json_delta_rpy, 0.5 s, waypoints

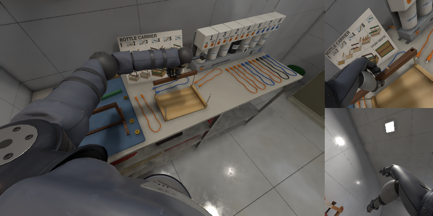R 418 18 908, 98 20 -2, 1 6 100, 96, tips 15 -12 123, 21 106 124, 4 106 125, -13 107 122, -28 104 102. L 669 194 148, 0 -2 -100, -78 -63 1, 12, tips 15 -33 125, 21 -60 126, 4 -60 126, -13 -57 122, -27 -56 109. Base. Head 25 55. Camera 116 30 645, 52 24 -82, 42 -91 0

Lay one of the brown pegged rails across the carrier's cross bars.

{"right": {"position": {"x": -0.1, "y": -0.1, "z": 0.0}, "index": {"index_x": 0.0, "index_y": -0.1, "index_z": 0.0}, "ring": {"ring_x": 0.0, "ring_y": -0.1, "ring_z": 0.0}}, "left": {"position": {"x": -0.4, "y": -0.1, "z": -35.6}, "rotation": {"roll": -0.1, "pitch": 0.0, "yaw": 0.0}, "grip": 0.00, "thumb": {"thumb_x": 0.0, "thumb_y": -8.4, "thumb_z": -2.4}, "index": {"index_x": -0.3, "index_y": 5.5, "index_z": -1.7}, "middle": {"middle_x": 0.0, "middle_y": 0.4, "middle_z": -0.1}, "ring": {"ring_x": 0.4, "ring_y": 0.8, "ring_z": 0.0}, "little": {"little_x": 0.0, "little_y": -0.1, "little_z": 0.0}}, "head": {"pan": 0.1, "tilt": -0.1}}
